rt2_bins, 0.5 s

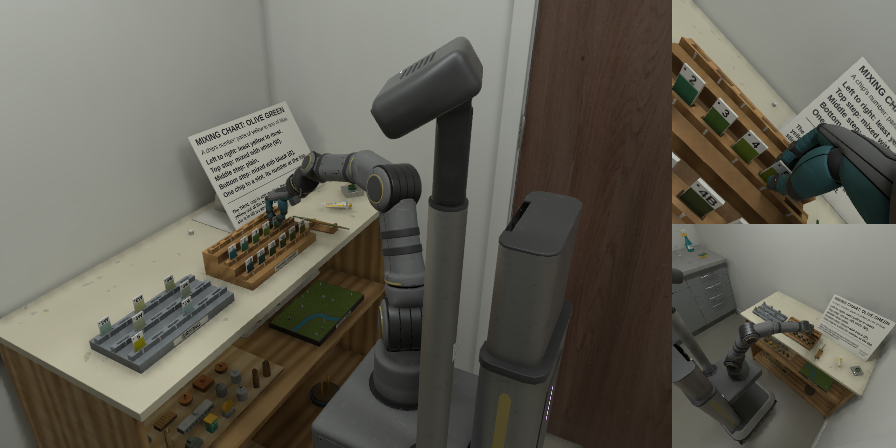R 537 -219 875, 14 1 -99, 99 -1 14, 1, tips 13 32 105, 18 46 106, 3 46 105. Base. Camera -280 794 1535, 47 -75 -46, -86 -51 -3

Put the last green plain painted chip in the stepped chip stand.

0 128 128 128 129 128 128 203 128 122 128 128 135 128 129 134 128 128 128 128
